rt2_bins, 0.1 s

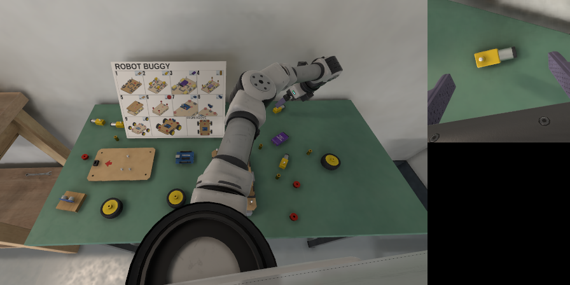R 826 -422 79, 38 16 -91, 39 -92 0, 110. Base. Head -7 54. Camera 242 -9 634, 58 -7 -81, -13 -99 0

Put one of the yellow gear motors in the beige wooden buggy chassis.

0 126 127 127 128 129 128 0 128 128 128 128 128
